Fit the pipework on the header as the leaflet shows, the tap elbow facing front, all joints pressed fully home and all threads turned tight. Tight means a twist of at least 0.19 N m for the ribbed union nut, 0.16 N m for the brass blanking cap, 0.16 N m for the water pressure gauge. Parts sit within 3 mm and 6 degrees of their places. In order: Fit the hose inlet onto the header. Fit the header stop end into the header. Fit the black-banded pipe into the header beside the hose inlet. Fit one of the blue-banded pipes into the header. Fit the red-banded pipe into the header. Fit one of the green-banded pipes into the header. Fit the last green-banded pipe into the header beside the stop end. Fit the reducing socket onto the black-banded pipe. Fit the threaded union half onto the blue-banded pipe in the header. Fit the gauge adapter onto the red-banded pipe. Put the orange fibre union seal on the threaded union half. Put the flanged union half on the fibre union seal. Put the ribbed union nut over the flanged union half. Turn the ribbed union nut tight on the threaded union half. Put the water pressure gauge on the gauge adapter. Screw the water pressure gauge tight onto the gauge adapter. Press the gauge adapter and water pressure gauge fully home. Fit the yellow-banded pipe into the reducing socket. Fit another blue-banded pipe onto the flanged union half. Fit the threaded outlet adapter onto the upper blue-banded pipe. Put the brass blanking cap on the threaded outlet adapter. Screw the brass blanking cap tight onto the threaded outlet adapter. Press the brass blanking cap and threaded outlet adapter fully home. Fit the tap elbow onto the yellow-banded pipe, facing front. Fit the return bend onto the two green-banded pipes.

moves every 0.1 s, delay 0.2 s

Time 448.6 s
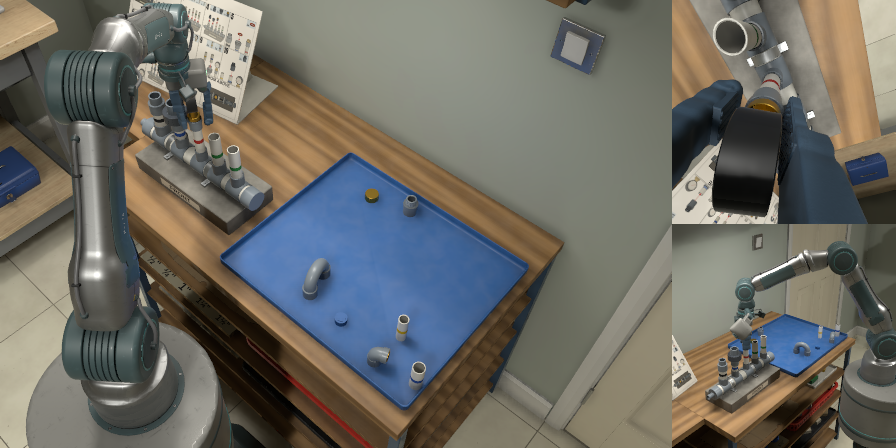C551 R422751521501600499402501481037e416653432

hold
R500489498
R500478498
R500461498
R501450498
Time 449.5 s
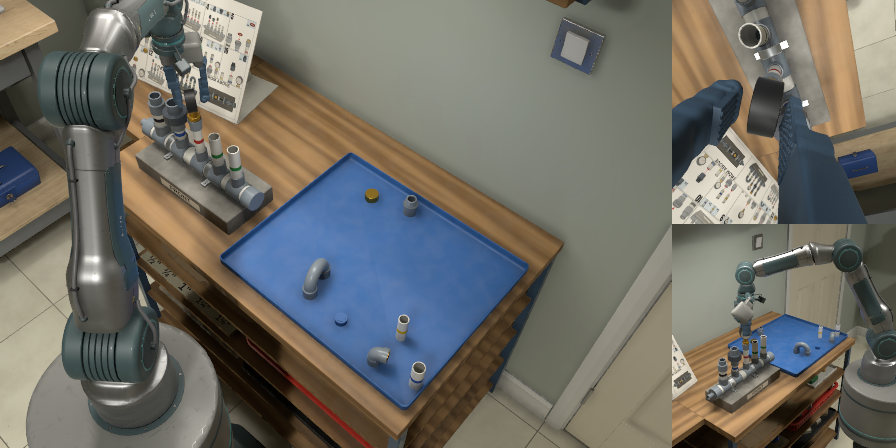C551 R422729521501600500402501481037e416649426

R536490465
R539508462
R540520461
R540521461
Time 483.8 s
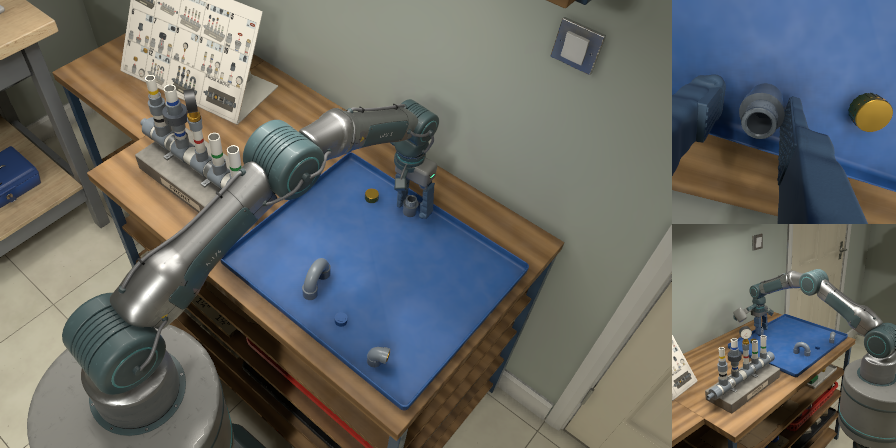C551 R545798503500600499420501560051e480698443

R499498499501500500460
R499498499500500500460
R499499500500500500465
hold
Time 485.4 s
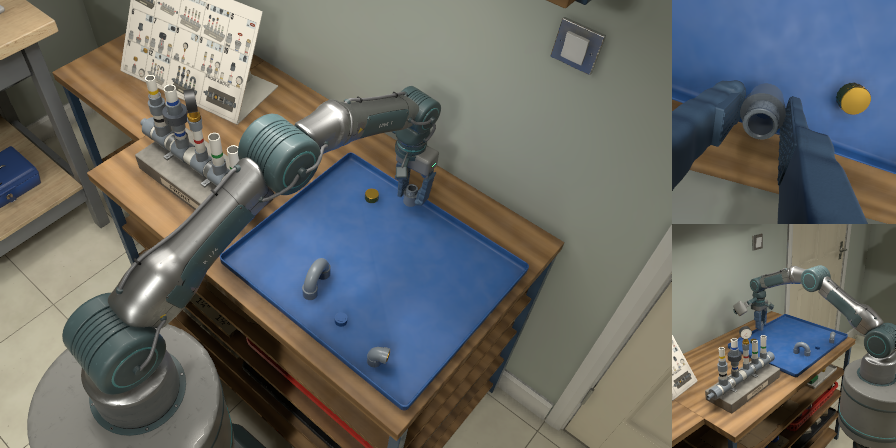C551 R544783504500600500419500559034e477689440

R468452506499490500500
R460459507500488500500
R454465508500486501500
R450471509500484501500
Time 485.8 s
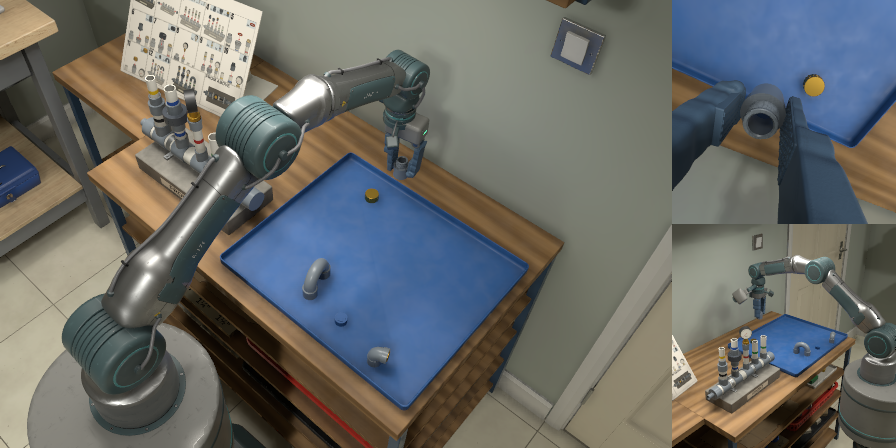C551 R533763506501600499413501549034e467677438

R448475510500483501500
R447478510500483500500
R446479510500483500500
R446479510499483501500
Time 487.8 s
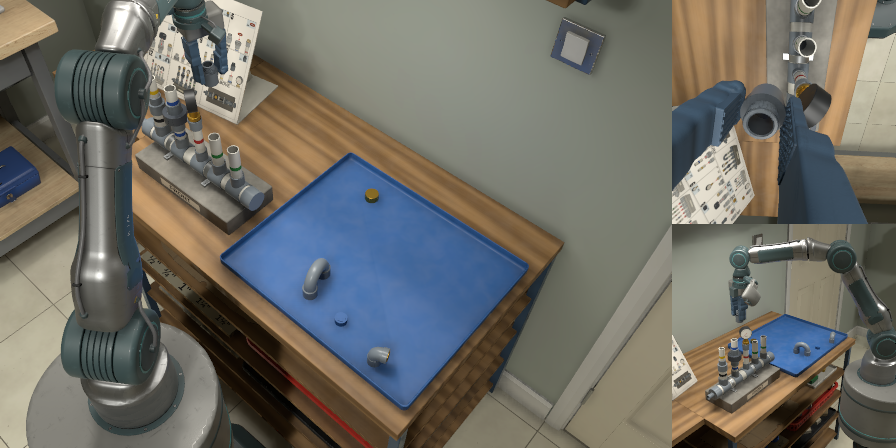C551 R428721526501600499420500440034e417653433

R462516506500488501500
R477525503500493500500
R491521501
R499512499
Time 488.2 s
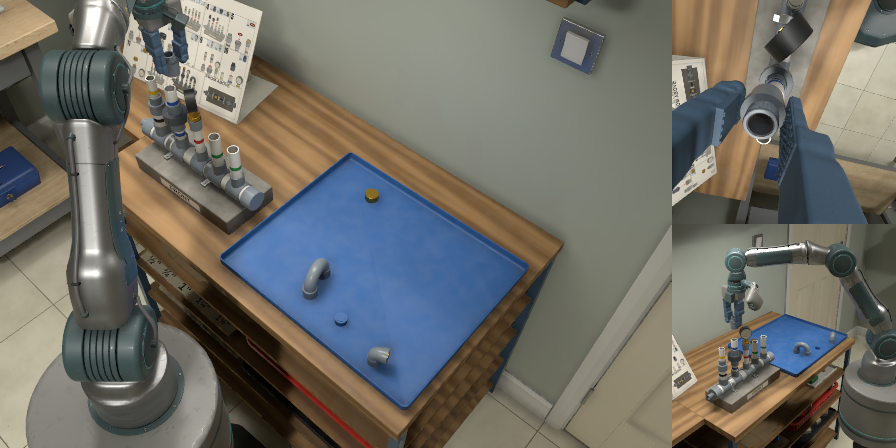C551 R411723530501600499434500425034e411655436

hold
hold
hold
R500498498
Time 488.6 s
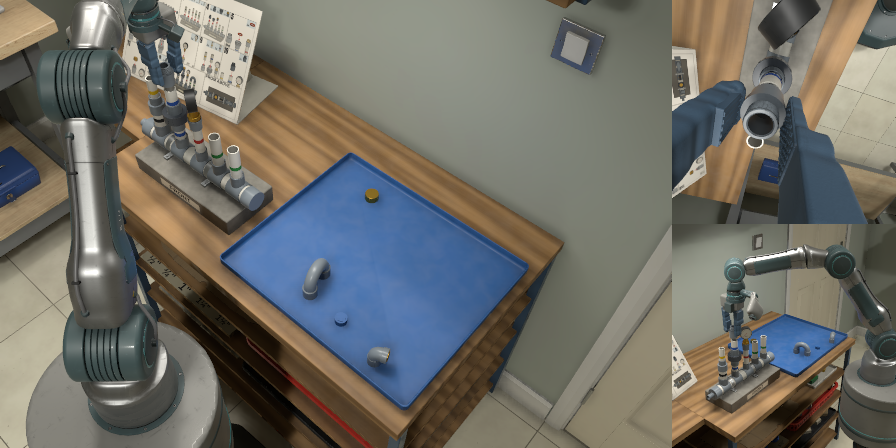C551 R410728530501600499434500424034e411655436

hold
hold
R501498497
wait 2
R501499498
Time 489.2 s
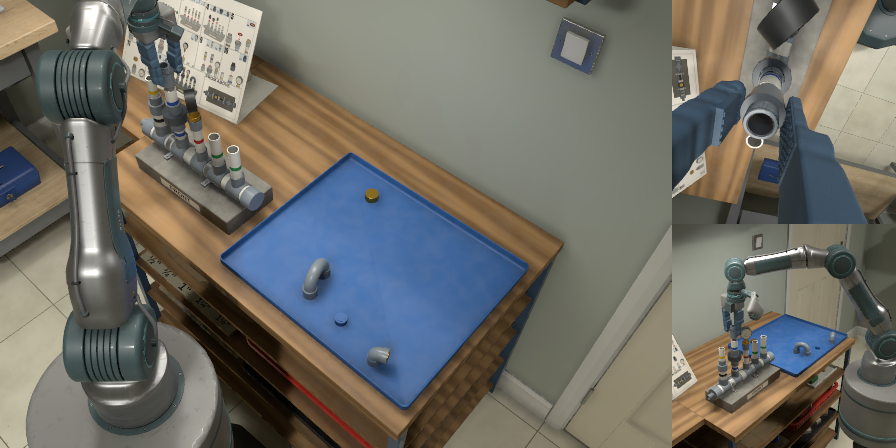C551 R410728530501600499434500425034e411654435

hold
hold
R500503499
R500507499
R500511498
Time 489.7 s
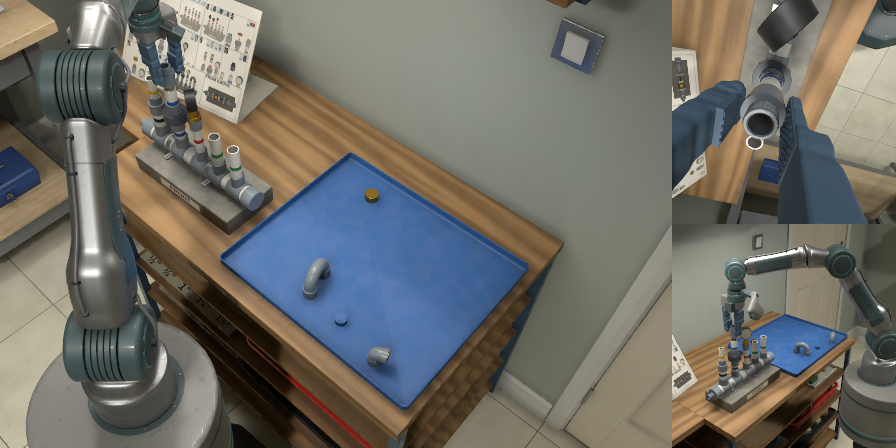C551 R410728530501600499434500425034e411655435

R500512498
R500513498
R500514498
R500514499
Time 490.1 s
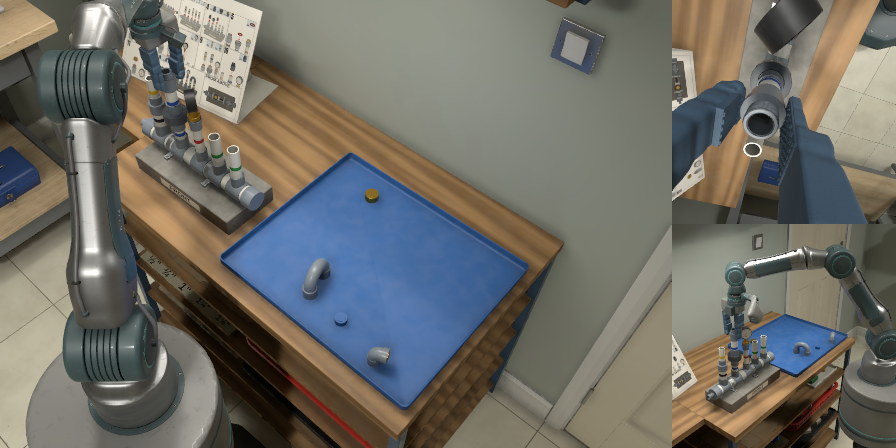C551 R410733530501600499434500425034e411655436

R500512498
R500508498
hold
hold
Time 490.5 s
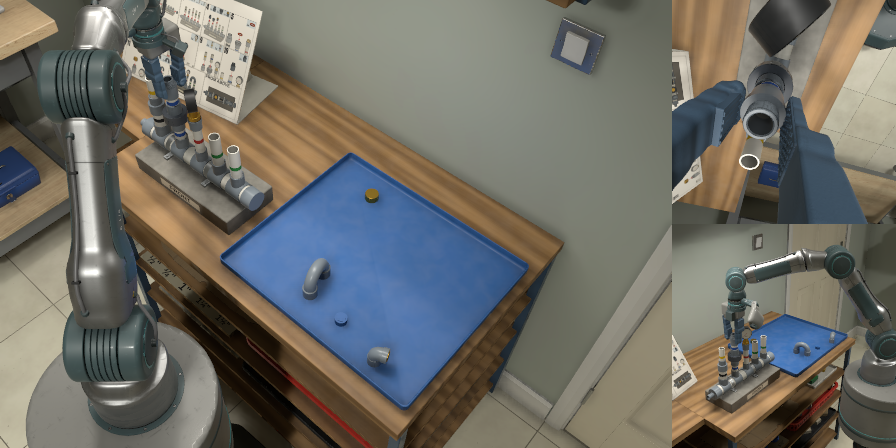C551 R410737530501600500434501424034e411655436

R500503498
R500500498499500501512
R500499497
R499499497
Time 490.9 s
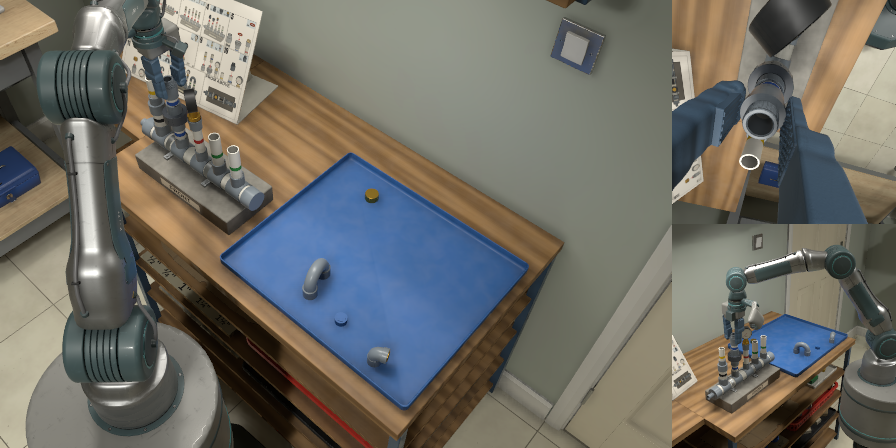C551 R410737530501600500434501424034e411655436

hold
hold
R500498498
hold
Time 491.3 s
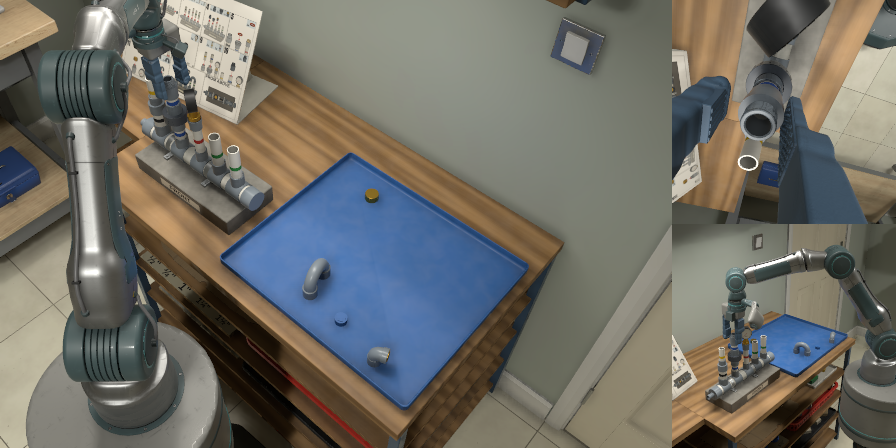C551 R410737530500600499434500424047e411655436

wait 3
R500490498
R500479498
R499462498
R501453497
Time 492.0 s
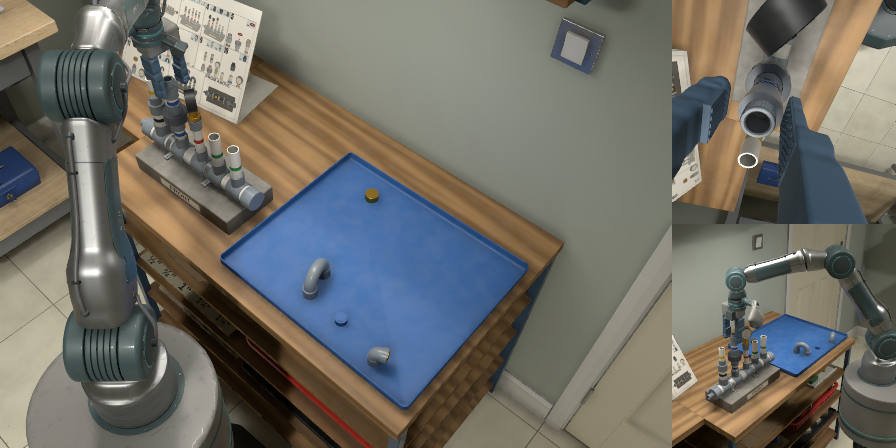C551 R410734529500600499434500424047e411655436

R513457495500499500500
R528472493
R542494491
R549511489
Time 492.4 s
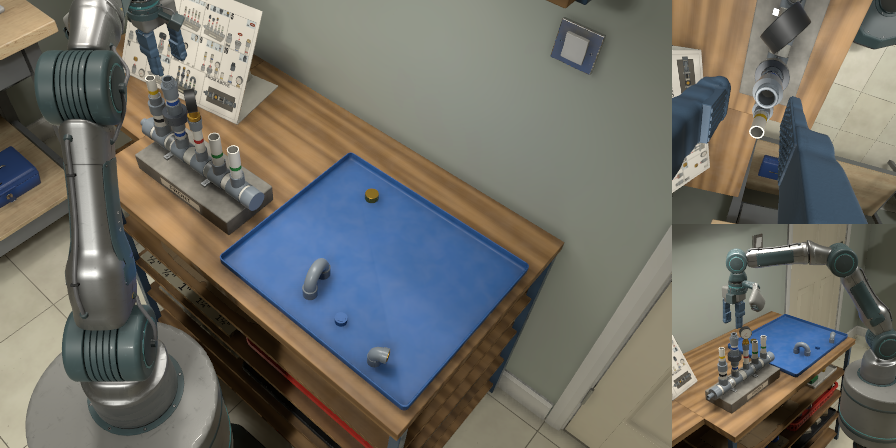C551 R415718528500600500435500424047e413653433

R552521488500499499500
R552522488500499499500
R552521488
R553521488500499500500
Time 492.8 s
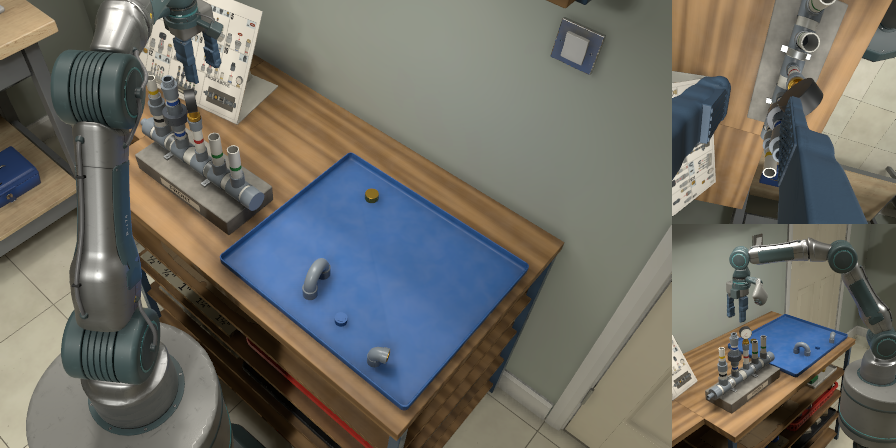C551 R435725525500600499436500423047e420652431

R553521488
R552522488500499499500
R552521488
R552521488500499499500
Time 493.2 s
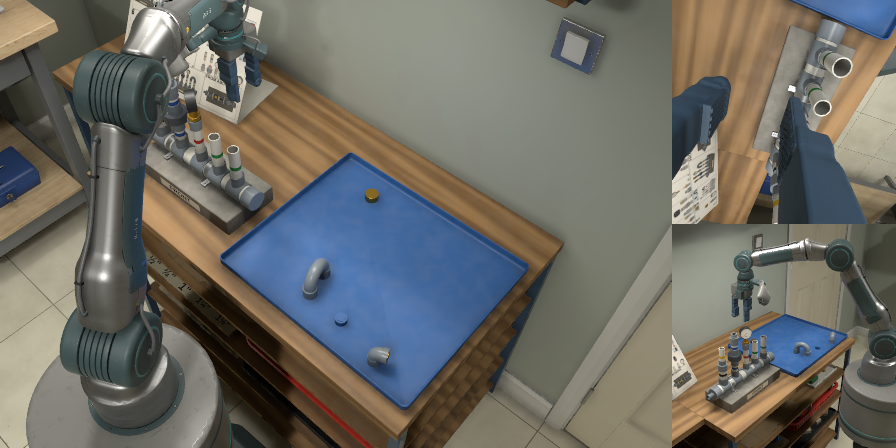C551 R456734521499600499437499422047e428653431

R553521488
R552521488
R552521488
R552521488500499499500
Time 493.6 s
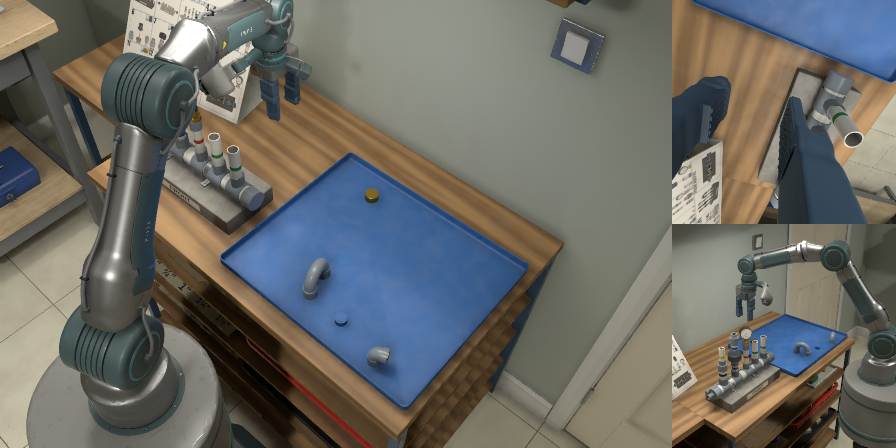C551 R477743516499600499438499422047e438657433

R552522489
R552522489500499499500
R550524489
R548528489501499499500
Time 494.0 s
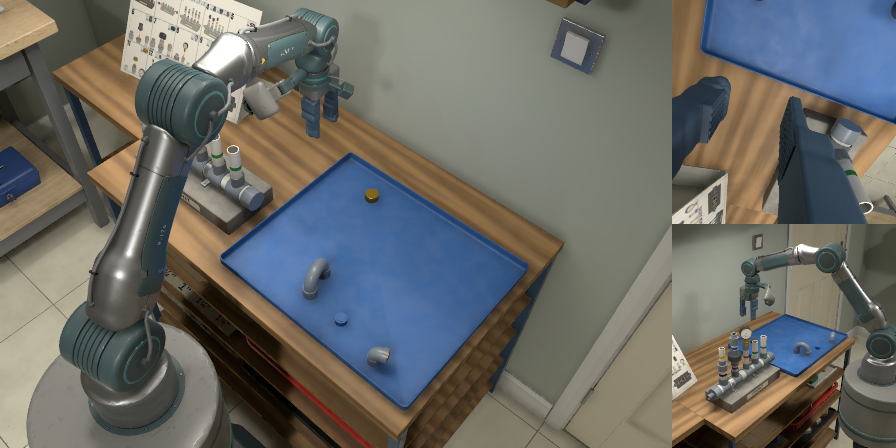C551 R495751513499600499439499421047e446661435

R544534490
R539539491
R531545493
R524549494500499499500
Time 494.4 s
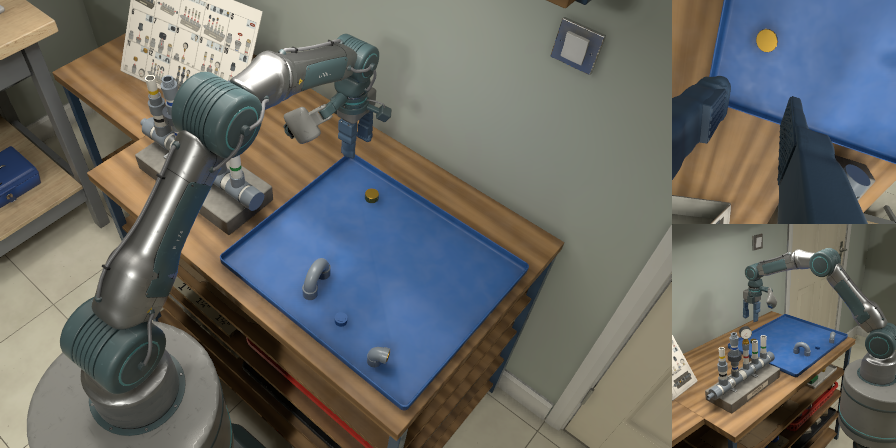C551 R516766509499600500440499420047e460671438

R515551496
R509549497
R503540499
R501527499
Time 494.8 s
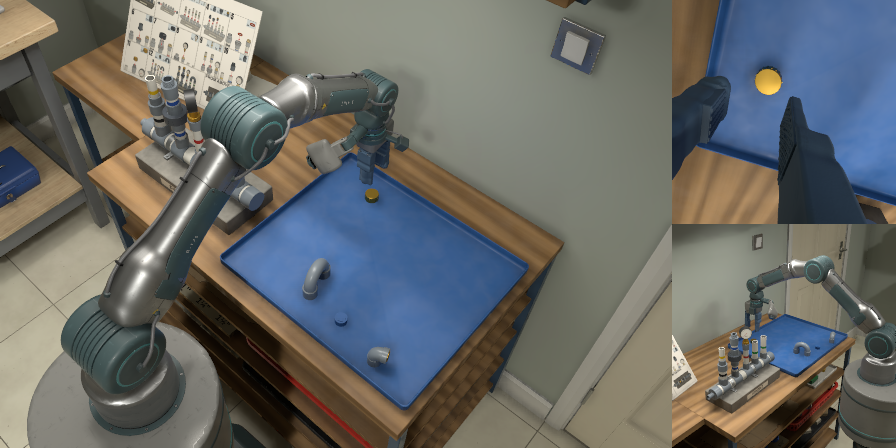C551 R523786508500600499440499420047e467681442

R499513500
hold
hold
hold
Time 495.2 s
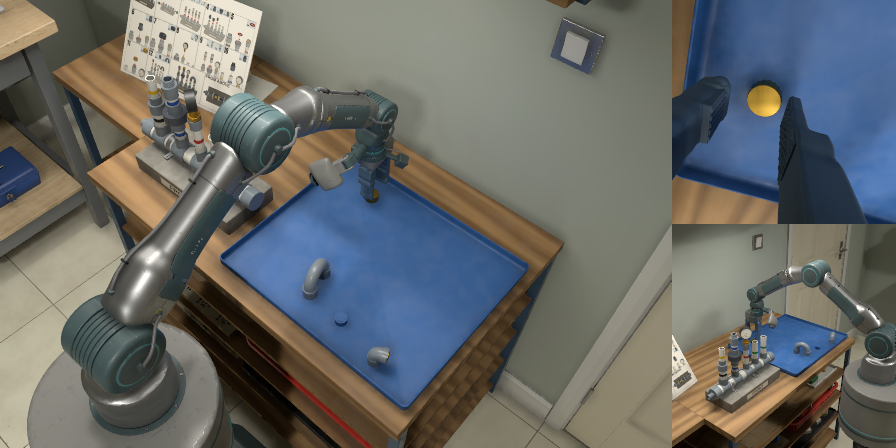C551 R523794507500600499440500420047e468684444

R500498499
hold
hold
R499499500
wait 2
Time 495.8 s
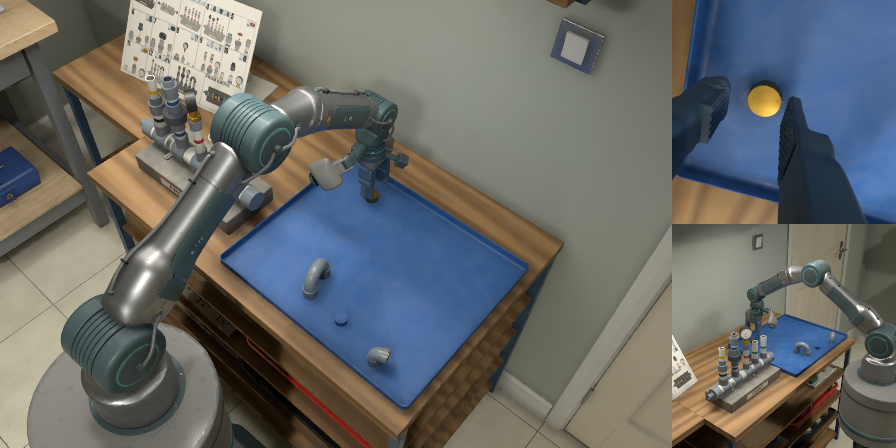C551 R524794507500600499440500420047e468684444

R499498500
hold
hold
R500505499
R500511499
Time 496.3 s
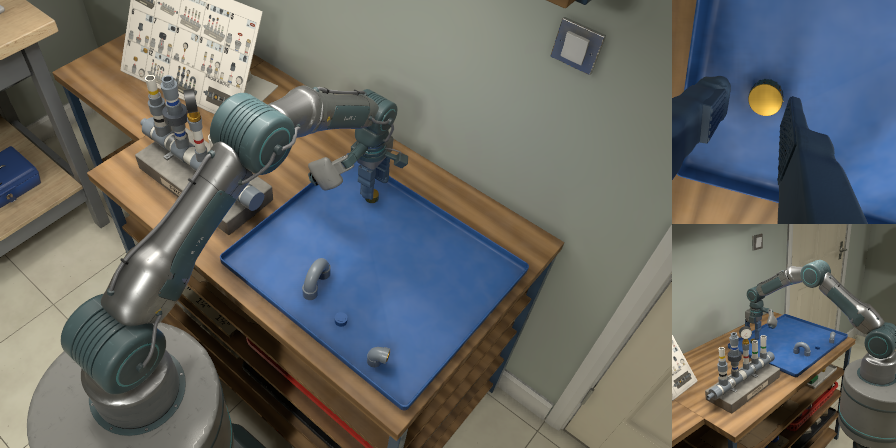C551 R523794508500600499440500420047e468684444

R500515500
R500513501
R500508501500501500500
hold
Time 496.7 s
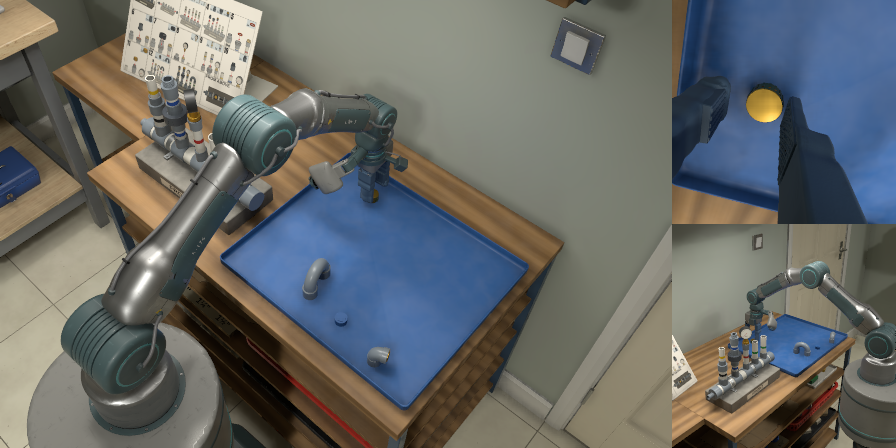C551 R524798508500600499440499420047e469687445

R500499499500500500500
R499499499500500500460
R499499499500500500460
R499498499500500500460
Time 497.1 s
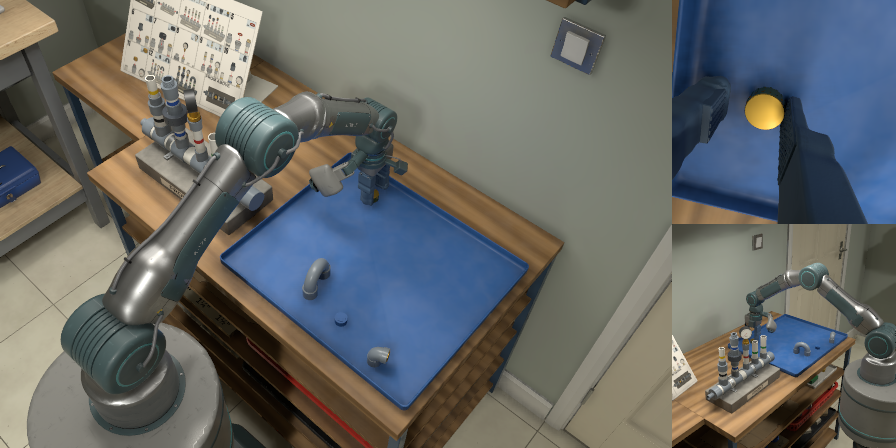C551 R524800508500600499440499420047e470688446

hold
R500499499500500500468
hold
hold
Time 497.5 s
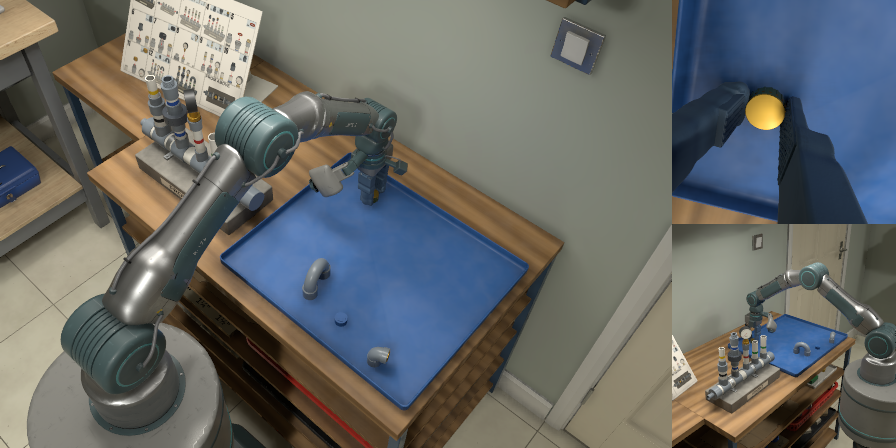C551 R524800508500600499440499420031e470688446

hold
hold
R499499499
hold
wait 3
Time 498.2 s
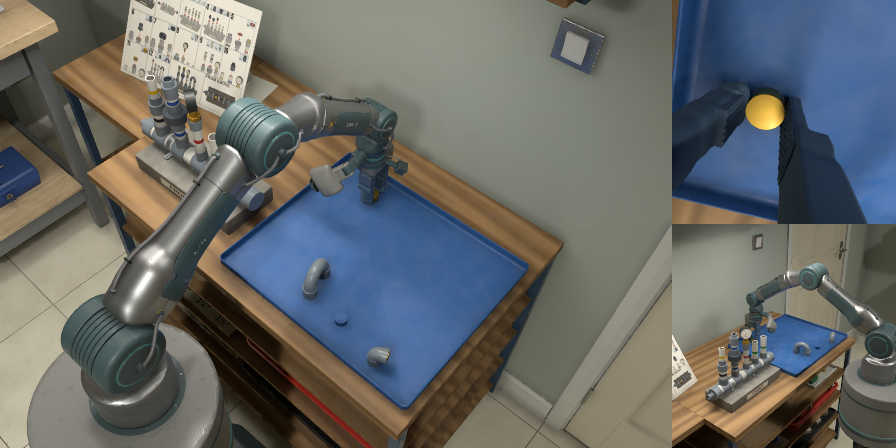C551 R524800508500600499440499420031e470688446

hold
R498499499
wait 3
R500491500
R499480500
R499462500
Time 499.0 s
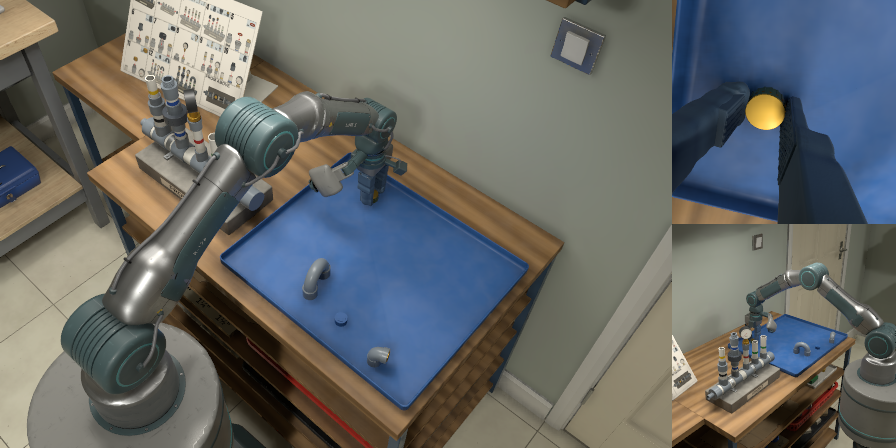C551 R523800508500600499440499420031e469688446

R497449499
R493442500500499500500
R488442501
R482444503500499500500
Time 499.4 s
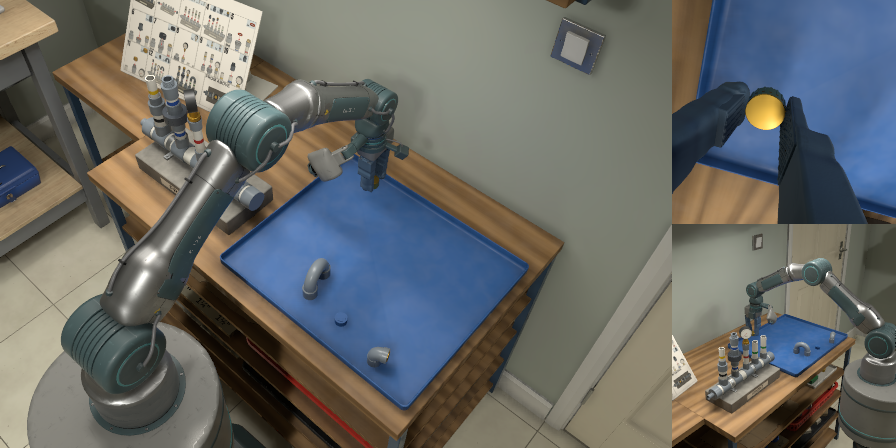C551 R523782508500600499440500420031e466679442

R477446504500498500500
R469450506
R463455506500497501500
R457460507500497501500
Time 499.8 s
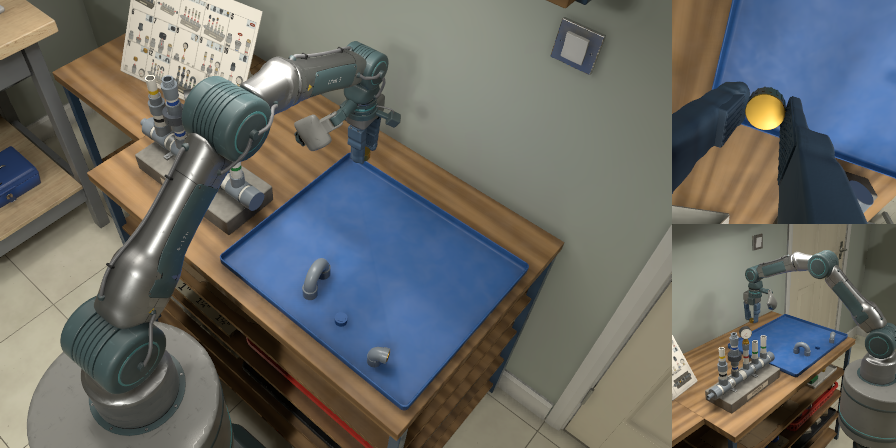C551 R514761510500600500442500419031e458669438

R454465508500497500500
R450470509499497500500
R448475510499496501500
R446478510500496501500
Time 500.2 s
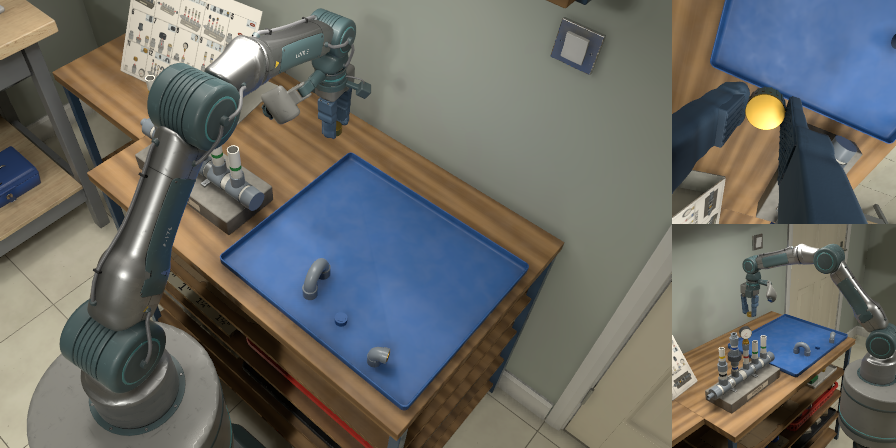C551 R496747513501600499445500416031e447661435

R446479509500496501500
R445480509500496501500
R446480509500496501500
R446480510501496501500
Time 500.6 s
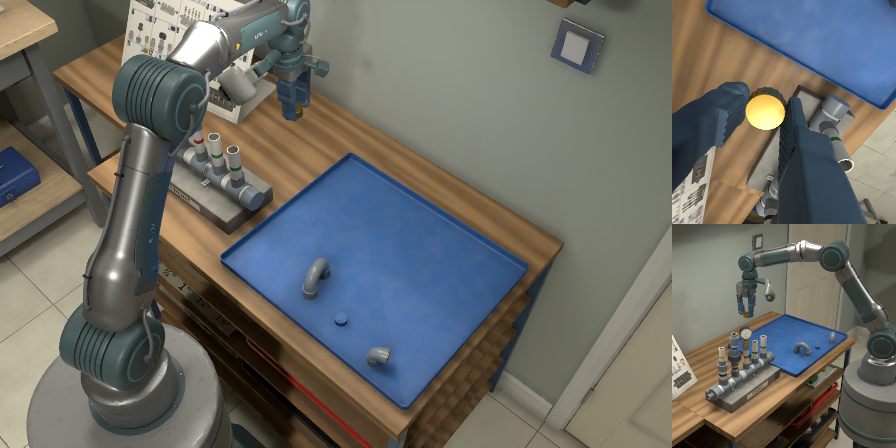C551 R474739517500600499450499413031e436656433

R446480510501496500500
R446480509500496500500
R446480509500496501500
R446479509500496501500
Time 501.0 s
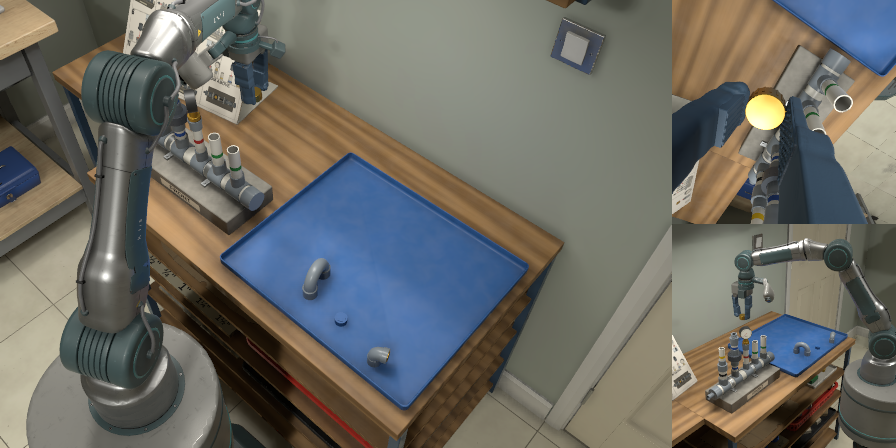C551 R453731522501600499455500411031e427653431

R446480509500496501500
R445480510500496501500
R446481509500496501500
R447485509500496501500
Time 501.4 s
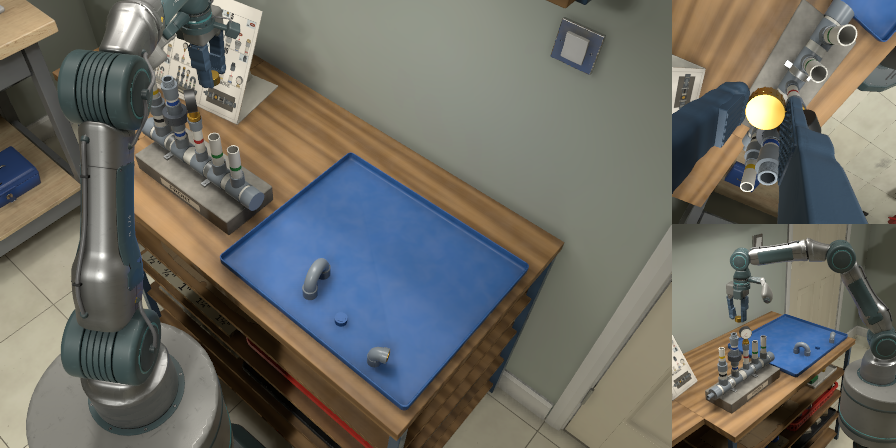C551 R431724526501600499460499409031e419653432

R452492508501496501500
R467504505
R485513501
R497512499
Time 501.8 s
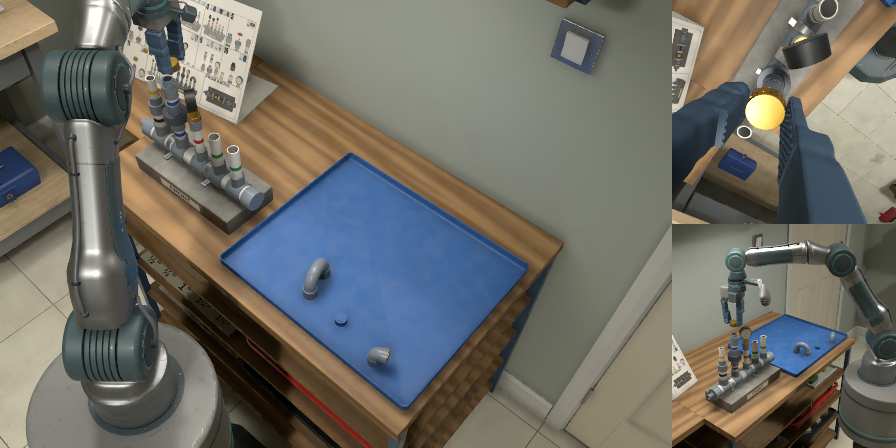C551 R412721530501600499464500407031e412654435

R500504499500500500500
hold
R500498498
hold
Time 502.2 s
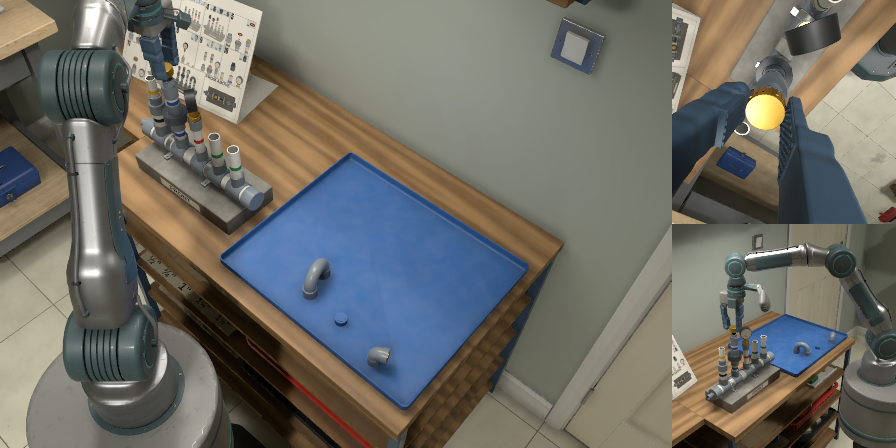C551 R411724530500600499464499407031e412654435

R500500498
R499505499
R499509499
R499510499
R500509498
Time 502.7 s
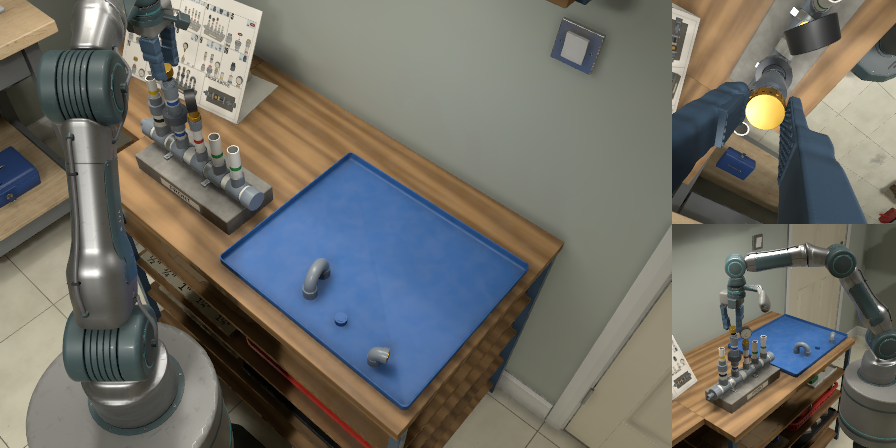C551 R411726530501600499464499407031e412655435

R500509498
R500510499
R500505499
hold
